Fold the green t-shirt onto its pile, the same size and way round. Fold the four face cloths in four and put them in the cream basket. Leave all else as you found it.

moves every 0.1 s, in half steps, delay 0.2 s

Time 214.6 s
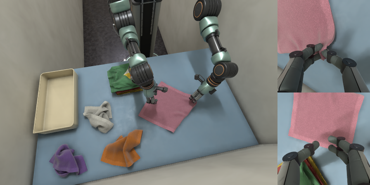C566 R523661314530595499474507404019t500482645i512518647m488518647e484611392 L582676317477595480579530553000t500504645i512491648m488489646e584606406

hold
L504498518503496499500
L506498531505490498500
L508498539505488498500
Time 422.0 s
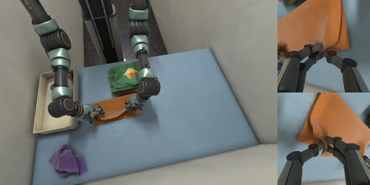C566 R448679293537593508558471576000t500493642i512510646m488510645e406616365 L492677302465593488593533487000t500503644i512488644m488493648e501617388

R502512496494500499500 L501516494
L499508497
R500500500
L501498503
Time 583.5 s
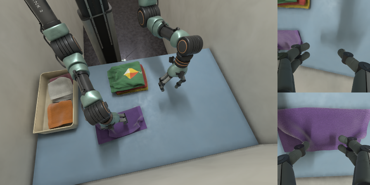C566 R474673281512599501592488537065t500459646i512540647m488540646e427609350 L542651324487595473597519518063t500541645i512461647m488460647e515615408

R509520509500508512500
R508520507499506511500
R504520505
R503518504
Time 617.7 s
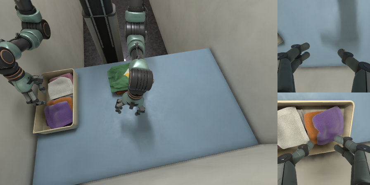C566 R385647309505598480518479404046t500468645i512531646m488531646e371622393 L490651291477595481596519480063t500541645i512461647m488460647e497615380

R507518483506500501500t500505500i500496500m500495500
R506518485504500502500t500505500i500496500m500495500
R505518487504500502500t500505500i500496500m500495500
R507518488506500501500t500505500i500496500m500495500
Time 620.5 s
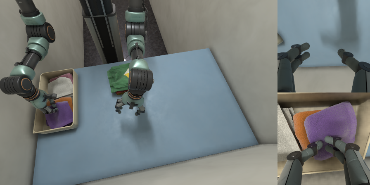C566 R387670303502600493519493402004t500489645i512510647m488510646e380621386 L490651291477595481596519480063t500541645i512461647m488460647e497615380

R497502514
R498502512
R499502511
R499504511
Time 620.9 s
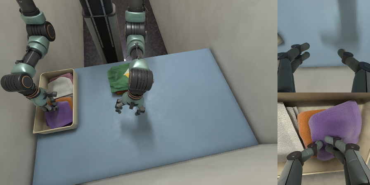C566 R386671306502600493519493402004t500489645i512510647m488510646e379622388 L490651291477595481596519480063t500541645i512461647m488460647e497615380

R498506508
R498506508
R498506508
R499506506
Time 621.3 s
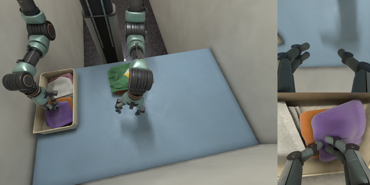C566 R386672307502600493519493402004t500489645i512510647m488510646e378622390 L490651291477595481596519480063t500541645i512461647m488460647e497615380

R499508506
R499510506
hold
hold
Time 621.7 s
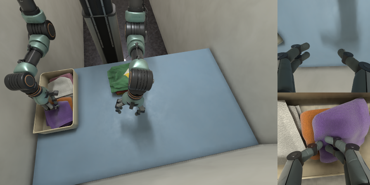C566 R386674308502600493519493402004t500489645i512510647m488510646e378622391 L490651291477595481596519480063t500541645i512461647m488460647e497615380

hold
R501494503
R501488503
R501484503
R501482503
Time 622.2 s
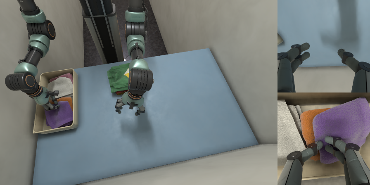C566 R386674308502600493519493402004t500489645i512510647m488510646e378622392 L490651291477595481596519480063t500541645i512461647m488460647e497615380

R500480500
R500478500
R499478502
R501476503
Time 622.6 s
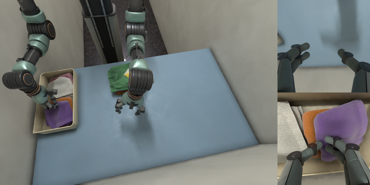C566 R386671309502600493519493402004t500489645i512510647m488510646e378622392 L490651291477595481596519480063t500541645i512461647m488460647e497615380

R501476503498500499500
R503474504496500498500
R503474504496500500500
R503472504494500499500
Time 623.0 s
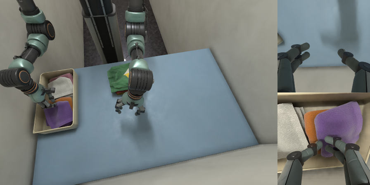C566 R386666309502600492519492402004t500489645i512510647m488510646e377622391 L490651291477595481596519480063t500541645i512461647m488460647e497615380

R504470505494500499500
R504468505494500499500
R506466506
R506466506496500498500
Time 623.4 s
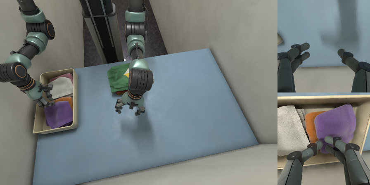C566 R386661309503599488519488403004t500489645i512510647m488510646e377622393 L490651291477595481596519480063t500541645i512461647m488460647e497615380

R509464505494500499500
R508466507494500499500
R504478505
hold
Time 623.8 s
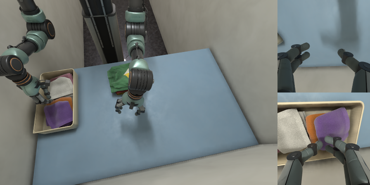C566 R388654310504599485519484403004t500489645i512510647m488510646e377622393 L490651291477595481596519480063t500541645i512461647m488460647e497615380

R499498502
hold
Rt500496500i500504500m500504500 Lt500504500i500495500m500496500
R505488498499500497500t500487500i500513500m500513500 L503490504t500513500i500487500m500488500
R507478495498500495500t500479500i500521500m500521500 L503480504t500520500i500479500m500480500
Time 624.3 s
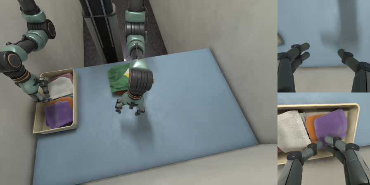C566 R388651310504599483519483403004t500489645i512510647m488510646e377622393 L490651291477595481596519480063t500541645i512461647m488460647e497615380

R509472491498500495500t500474500i500526500m500526500 L504476502t500526500i500475500m500475500
R511472492498500495500t500472500i500528500m500528500 L504476502t500524500i500476500m500476500
R513474493497500494500t500472500i500529500m500529500 L505476503t500515500
R511472492t500471500i500529500m500528500 L505476503m500492499
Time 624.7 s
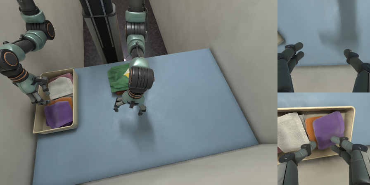C566 R389648309507598483518482403040t500470646i512528647m488528647e377622391 L490648292477595480596519480100t500559646i512442647m488442647e498615379

R508472493497500496500t500472499i500528499m500529499 L505476503t500502500
R510474494498498495500t500482500i500517500m500519500 L505478503
R510474494498498495500i500512499m500512499 L504478502
R509472491498500495500t500495500 L503476504
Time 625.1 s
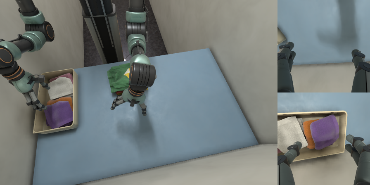C566 R392642307510598481517479404109t500436646i512562648m488562647e377621388 L491644292477595481596519480126t500574646i512426647m488426647e498614378

R509472491497500494500 L505476503
R508474493498500495500t500498499 L505478503
R506484497499500497500
hold
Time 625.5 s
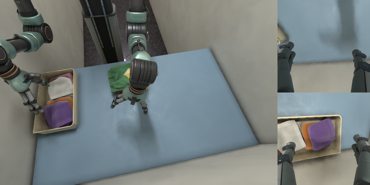C566 R394637305514597480517477404126t500425646i512574647m488573647e377621385 L492639292477595481596519480126t500575646i512426647m488426646e499614377

R501498503 L501498503
hold
B499501501
L499498502 B494507506
B484517516
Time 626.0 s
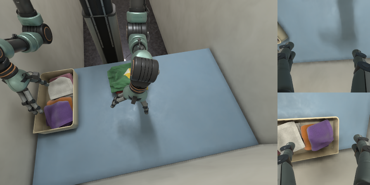C566 R395635304516597479517477404126t500424645i512574647m488573646e377620383 L492637292477595481596519480126t500575646i512426647m488426646e500614376

B473528527
B464537535
B462539537
B464537535
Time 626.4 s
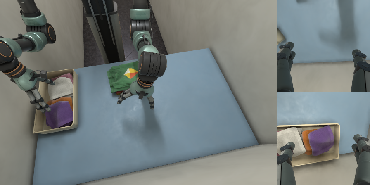C566 R405636307517597481521477405126t500424645i512574647m488573646e385620387 L502638300479596480597518484126t500575646i512426647m488426646e507614386

B472530528
R488506489501500498500 B481520519
B493507508
hold
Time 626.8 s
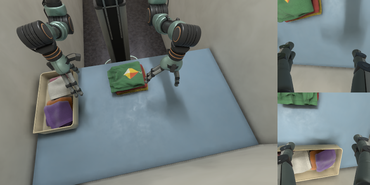C566 R433634324518597481531476408126t500424645i512574647m488573646e403620398 L532637326480595477598519494126t500575646i512426647m488426646e525614409

R493502496
hold
hold
hold
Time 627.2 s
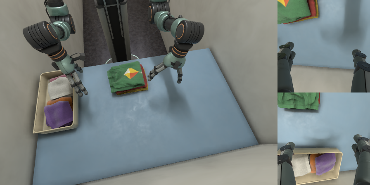C566 R435635323519597482532477408126t500424645i512574647m488573646e405620399 L533638327481595477598519495126t500575646i512426647m488426646e527613411

hold
hold
hold
hold
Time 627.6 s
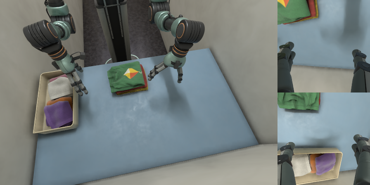C566 R435635324519597482532476408126t500424645i512574647m488573646e405620399 L534637328481595477598519495126t500575646i512426647m488426646e527614412

hold
hold
hold
hold
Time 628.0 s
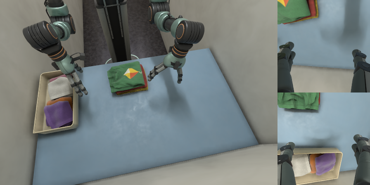C566 R435635324519597482532477408126t500424645i512574647m488573646e405620399 L533637327481595477598519495126t500575646i512426647m488426646e527614412

hold
hold
hold
hold
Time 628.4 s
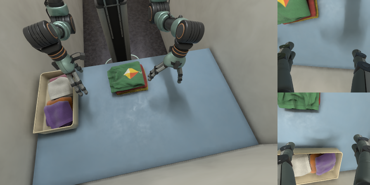C566 R435635324519597482532477408126t500424645i512574647m488573646e405620399 L533637328481595477598519495126t500575646i512426647m488426646e527614412

hold
hold
hold
hold
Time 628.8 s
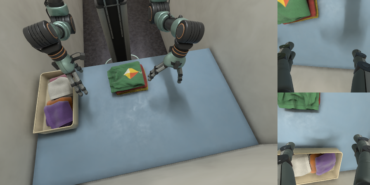C566 R435635324519597482532477408126t500424645i512574647m488573646e405620399 L533637328481595477598519495126t500575646i512426647m488426646e527614412

done
